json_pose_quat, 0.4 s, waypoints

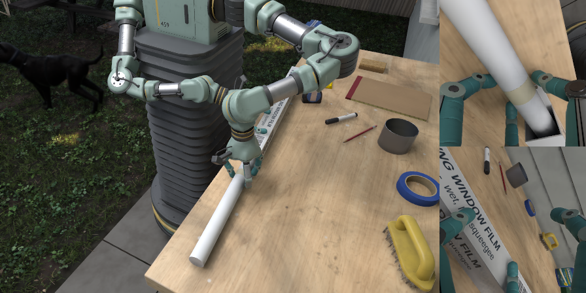R 150 392 92, -28 93 -25, 80 37 48, 111, tips 0 -64 147, 55 32 146, -55 31 147. L 385 425 24, -1 10 -99, 10 -99 -10, 51, tips 0 37 147, 26 -18 146, -26 -18 146. Camera 972 668 693, -66 -37 -66, -49 87 1
{"right": {"position": [0.150, 0.392, 0.092], "rotation": [0.379, -0.294, -0.735, -0.478], "gripper": 0.111, "thumb": [0.000, -0.064, 0.147], "index": [0.055, 0.032, 0.146], "middle": [-0.055, 0.031, 0.147]}, "left": {"position": [0.385, 0.425, 0.024], "rotation": [0.051, -0.997, -0.052, 0.001], "gripper": 0.051, "thumb": [0.000, 0.037, 0.147], "index": [0.026, -0.018, 0.146], "middle": [-0.026, -0.018, 0.146]}}

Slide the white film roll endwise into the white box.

{"right": {"position": [0.151, 0.392, 0.089], "rotation": [0.378, -0.295, -0.734, -0.480], "gripper": 0.115, "thumb": [0.000, -0.065, 0.147], "middle": [-0.061, 0.031, 0.146]}, "left": {"position": [0.385, 0.424, 0.025], "rotation": [0.052, -0.997, -0.052, 0.002], "gripper": 0.074, "thumb": [0.000, 0.045, 0.147], "index": [0.039, -0.023, 0.147], "middle": [-0.039, -0.023, 0.146]}}
